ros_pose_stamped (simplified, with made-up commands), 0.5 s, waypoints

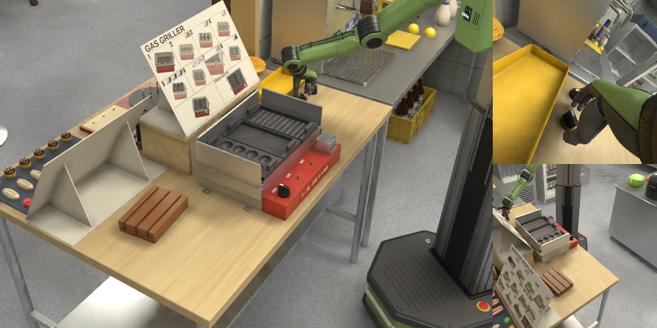R 379 -522 850, 1 1 -100, -87 -50 -1, 51, tips 15 14 124, 24 80 125, 6 80 125, -10 41 66. Base. Camera 1235 1281 2008, -27 -76 -60, -94 33 0
pose: {position: {x: 0.3786, y: -0.5216, z: 0.8505}, orientation: {x: -0.866, y: 0.501, z: -0.001, w: 0.008}}
gripper: {position: 0.0514}
thumb: {thumb_x: 0.0150, thumb_y: 0.0137, thumb_z: 0.1243}
index: {index_x: 0.0236, index_y: 0.0800, index_z: 0.1254}
middle: {middle_x: 0.0062, middle_y: 0.0801, middle_z: 0.1253}
ring: {ring_x: -0.0099, ring_y: 0.0406, ring_z: 0.0656}
base: {forward: 0.0000, left: 0.0000, turn_left: 0.000}

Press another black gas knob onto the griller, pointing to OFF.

pose: {position: {x: 0.3787, y: -0.5217, z: 0.8397}, orientation: {x: -0.864, y: 0.503, z: -0.004, w: 0.010}}
gripper: {position: 0.0162}
thumb: {thumb_x: 0.0154, thumb_y: 0.0323, thumb_z: 0.1222}
index: {index_x: 0.0233, index_y: 0.0655, index_z: 0.1242}
middle: {middle_x: 0.0062, middle_y: 0.0664, middle_z: 0.1237}
ring: {ring_x: -0.0099, ring_y: 0.0405, ring_z: 0.0647}
